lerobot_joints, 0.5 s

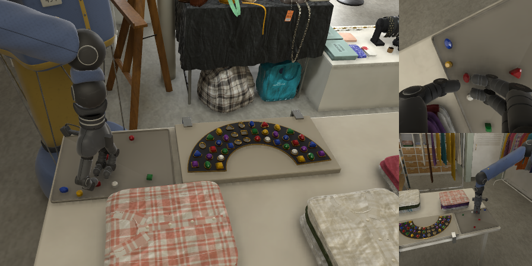R joints 118 37 -130 113 -68 6 41, 728 -279 8, 7 -14 -99, -49 86 -16, 19, tips 0 -22 158, 15 20 161, -15 20 160. Torso joints 520. Base. Camera 1339 -529 725, -52 54 -66, 70 71 3
{"j1.pos": 118.5, "j2.pos": 36.8, "j3.pos": -130.3, "j4.pos": 112.8, "j5.pos": -67.7, "j6.pos": 5.6, "j7.pos": 40.8, "grip.pos": 13, "thumb_x.pos": 0.0, "thumb_y.pos": -21.6, "thumb_z.pos": 158.5, "index_x.pos": 15.2, "index_y.pos": 20.2, "index_z.pos": 160.6, "middle_x.pos": -15.2, "middle_y.pos": 20.2, "middle_z.pos": 160.0, "t1.pos": 519.6, "forward.pos": 0.0, "left.pos": 0.0, "turn_left.pos": 0.0}

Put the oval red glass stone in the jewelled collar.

{"j1.pos": 118.1, "j2.pos": 36.6, "j3.pos": -130.3, "j4.pos": 112.5, "j5.pos": -67.6, "j6.pos": 5.5, "j7.pos": 41.1, "grip.pos": 13, "thumb_x.pos": 0.0, "thumb_y.pos": -21.5, "thumb_z.pos": 158.5, "index_x.pos": 15.2, "index_y.pos": 19.5, "index_z.pos": 160.4, "middle_x.pos": -15.2, "middle_y.pos": 20.0, "middle_z.pos": 160.3, "t1.pos": 519.4, "forward.pos": 0.0, "left.pos": 0.1, "turn_left.pos": 0.0}
